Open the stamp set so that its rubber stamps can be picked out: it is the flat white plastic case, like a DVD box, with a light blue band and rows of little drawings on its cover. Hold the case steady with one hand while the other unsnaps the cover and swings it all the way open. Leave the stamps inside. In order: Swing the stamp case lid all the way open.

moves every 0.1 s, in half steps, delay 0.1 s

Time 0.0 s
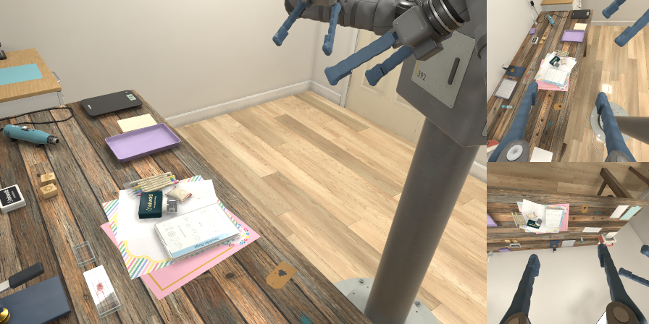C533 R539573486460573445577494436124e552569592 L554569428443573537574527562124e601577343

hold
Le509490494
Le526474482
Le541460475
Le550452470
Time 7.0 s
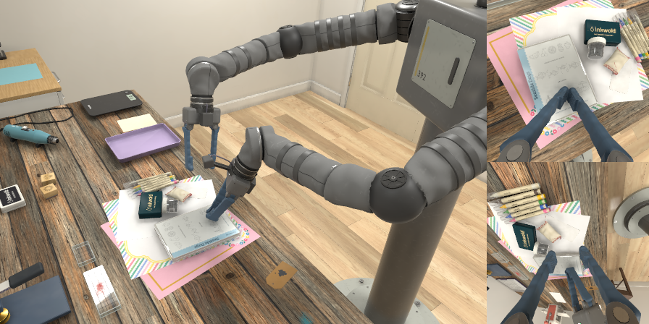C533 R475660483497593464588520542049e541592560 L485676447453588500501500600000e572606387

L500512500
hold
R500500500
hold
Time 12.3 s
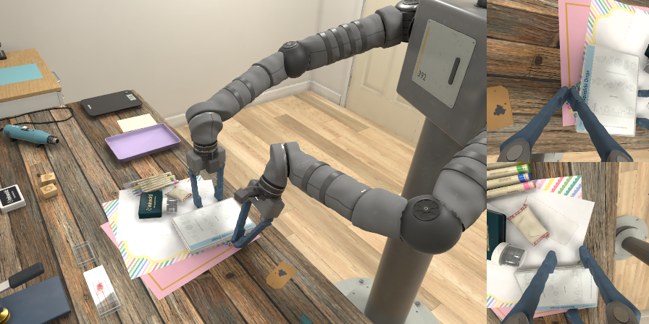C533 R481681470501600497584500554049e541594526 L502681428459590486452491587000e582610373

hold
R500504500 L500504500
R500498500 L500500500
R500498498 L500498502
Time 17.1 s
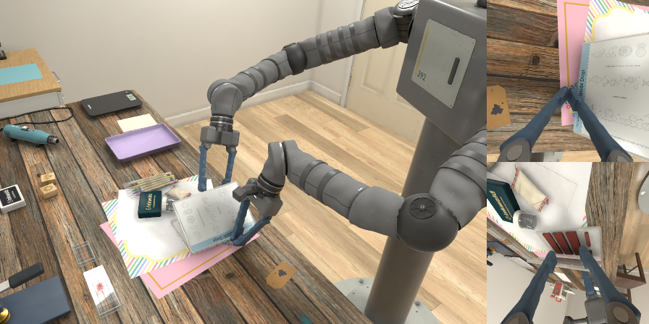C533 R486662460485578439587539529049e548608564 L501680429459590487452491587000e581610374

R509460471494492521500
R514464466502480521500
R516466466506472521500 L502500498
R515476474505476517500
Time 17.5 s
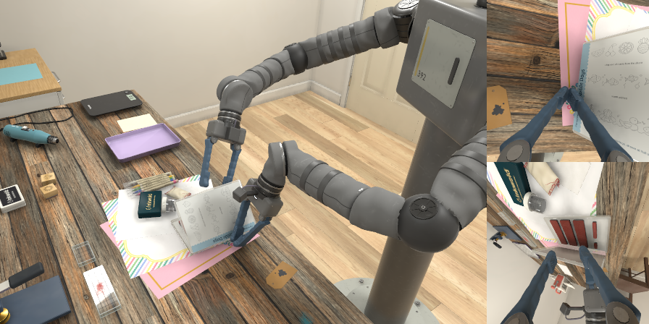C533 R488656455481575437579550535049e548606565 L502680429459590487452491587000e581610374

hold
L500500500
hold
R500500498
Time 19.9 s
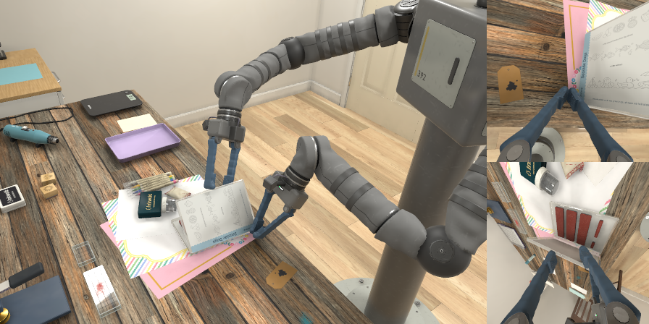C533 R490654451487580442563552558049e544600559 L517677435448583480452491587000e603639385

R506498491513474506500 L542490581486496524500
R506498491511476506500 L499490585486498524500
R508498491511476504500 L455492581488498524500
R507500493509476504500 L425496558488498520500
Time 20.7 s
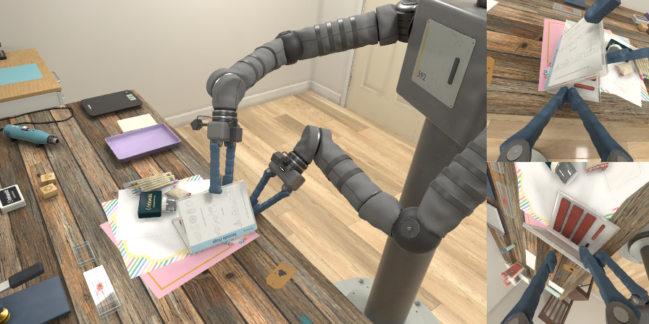C533 R492653449497586449540548579049e540593551 L507676452433567469452492587000e595640402

R508498487511470506500 L474524497
R509494483514468511500 L488524498
R510494477516464515500 L496518497500500502500
R509490471516462521500 L498510500
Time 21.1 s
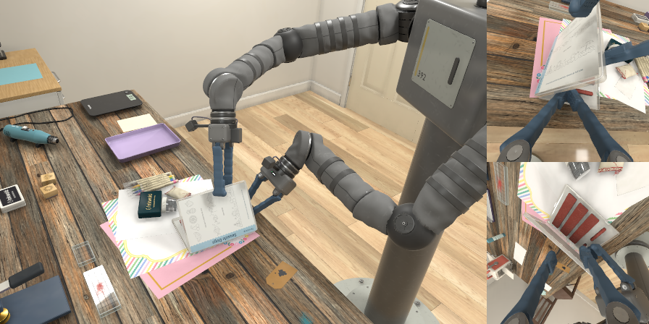C533 R494653446501590456522543587049e538589545 L503679452432567469452492587000e593639402

R508488467518460524500
R507488463518462526500 L500506500
R507490461519462528500
R507492459519462528500
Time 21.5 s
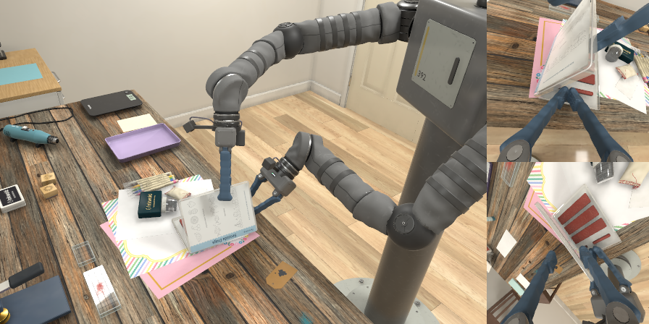C533 R495651440497593465496535593049e537583536 L503679452432566469452492587000e593639402

R505494458520460526500
R504498456520460524500
R504500456520460524500
R504500454522462522500
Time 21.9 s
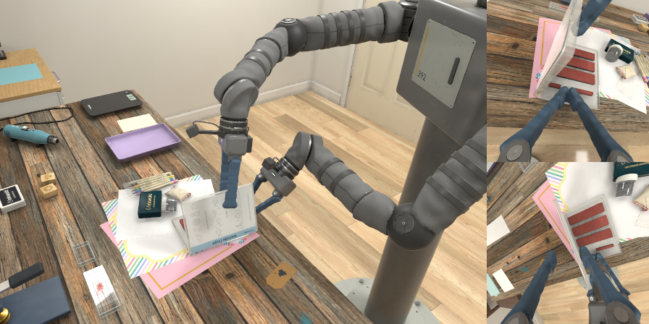C533 R496651433491596474471522593049e538578525 L503679452432566469452492587000e593639402

R502500454522466522500
R504502454520474522500
R508506455516482523500
R512514455510490526500
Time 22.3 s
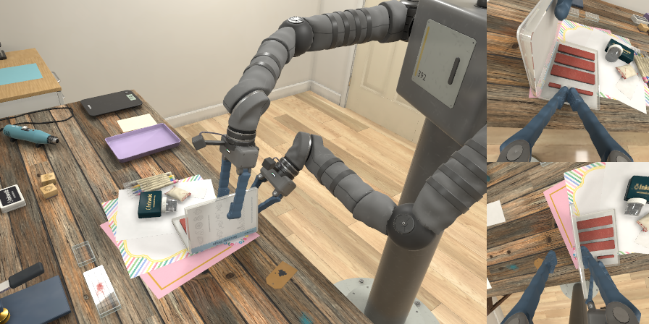C533 R497651426482597483454507588049e540574513 L503679452432566469452492587000e593639402

R516522456505496527500e513510464
R520532457503500527500
R524540456501500527500
R525548454501500527500
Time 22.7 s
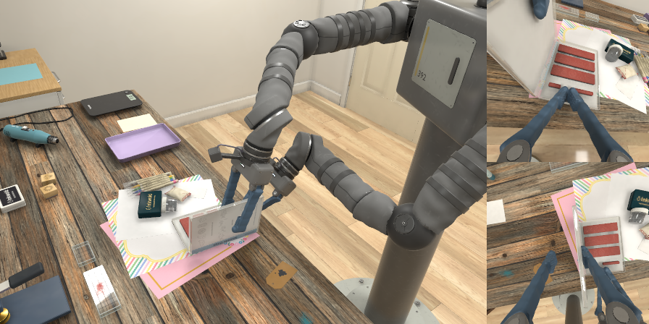C533 R500655419468594486452497588049e542576507 L503679452432566469452492587000e593639402

R525552454501498527500
R522556455502498525500
R522558459500498522500
R516556466500498520500
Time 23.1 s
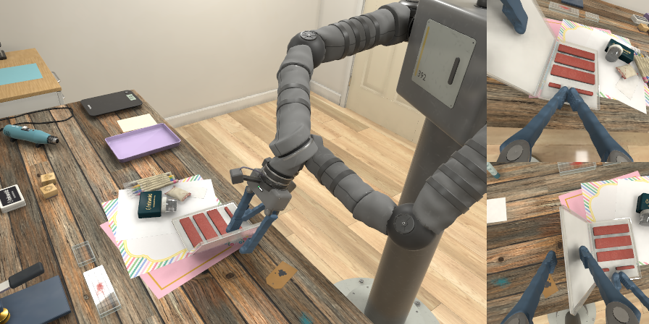C533 R503664411455588486452489587049e547581499 L503679452432566469452492587000e593639402

R513552474501498518500
R508548479501498516500
R507544485499498514500
R504538489500498512500
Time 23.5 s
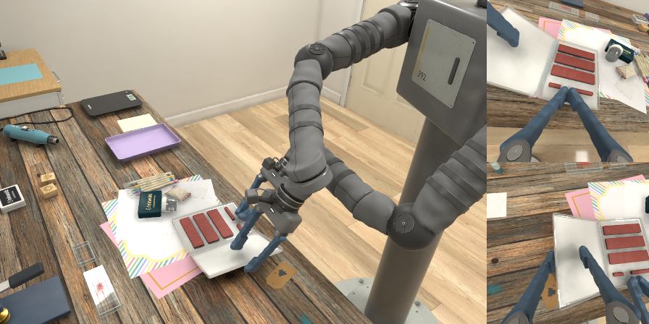C533 R505672408447584486452484587049e551587493 L503679452432566469452492587000e593639402

R506530489
R506520487
R509508483500500502500
R512500480 L502502498
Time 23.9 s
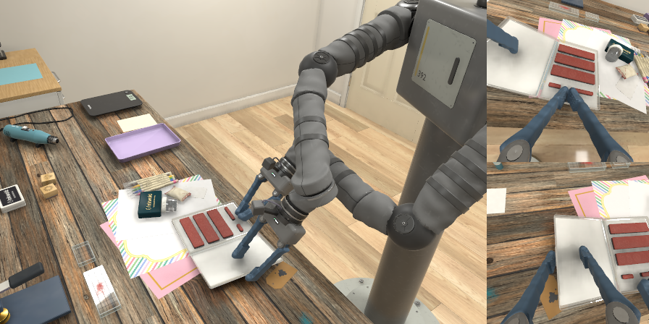C533 R506676406444582486452483586049e553589491 L503679452432566469452492587000e593639402

R511492482 L506494501
R509480485 L514478502
R508468491 L521462506
R505472495 L517466505
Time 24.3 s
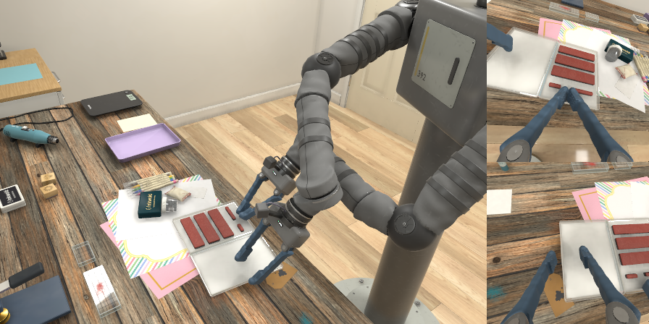C533 R508674403444582486452483586049e554588489 L505676452432566469452492587000e594640402

Re495496505 L510480502
hold
hold
hold
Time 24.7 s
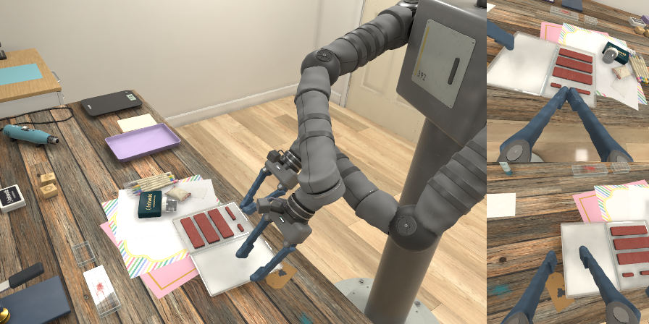C533 R508672403444582486452483586049e554587489 L506674452432567469452492587000e594640402

R500496502500500500540 L504498501500500500540
R501474508498500500540 L515486505502500498540
R499450518496500497540 L531474510502500498540
R499430528494500497540 L540468513503500496540
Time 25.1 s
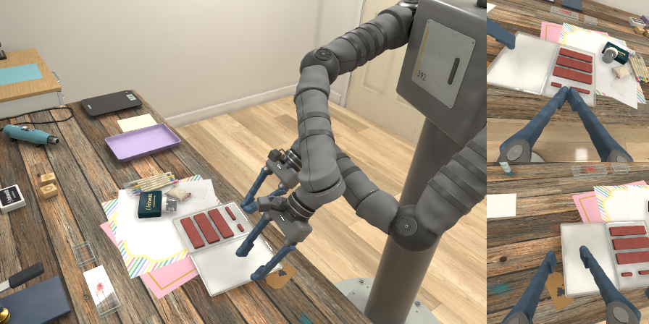C533 R508669404444582485452484586073e552585491 L508672453432567470452491587005e595641403

R498424536493500495537 L544472514501500496540
R499424540491500494500 L544478514501500496540
R496424546491500494500 L544480514501500496540
R495424552491500494500 L544486514503500496540e524518514
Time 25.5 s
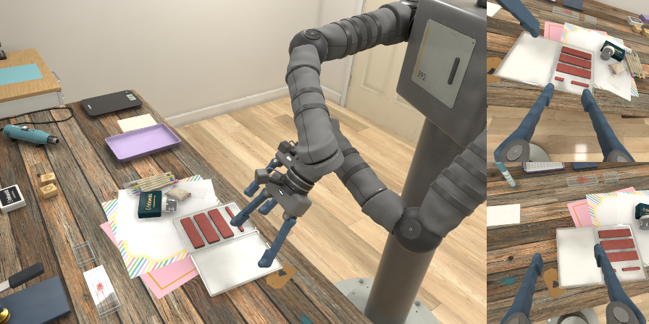C533 R508656410446582481452489587110e545575502 L516668455434569471452491587085e600645405

R495428552491500494500 L542488514503500496500e522516514
R495448538 L529494509
R498472522 L515496505500500498500
hold
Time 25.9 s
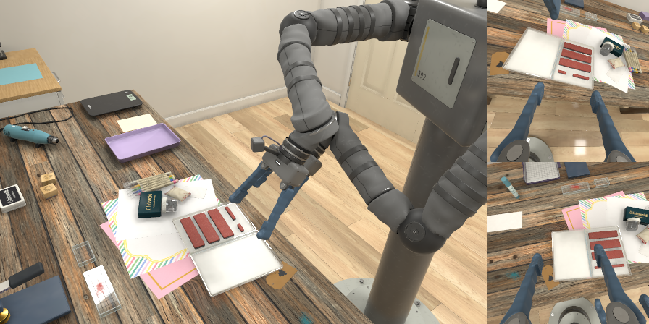C533 R507647417448583477452494587110e540569512 L521666457435570472452491587100e602647407

hold
hold
hold
hold
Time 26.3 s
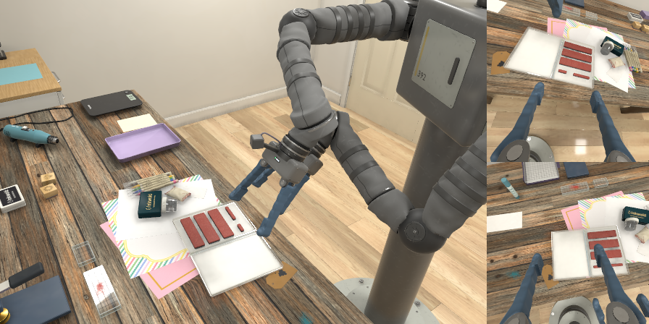C533 R507646417448583477452494587110e540569512 L521666457435570472452491587100e602647407

hold
hold
hold
hold
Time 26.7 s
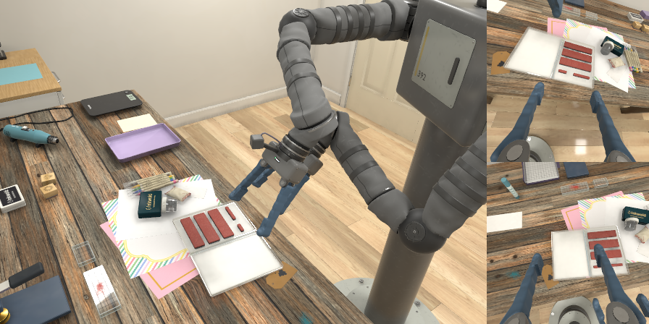C533 R507646417448583477452494587110e540569512 L521666457435570471452491587100e602647407

done
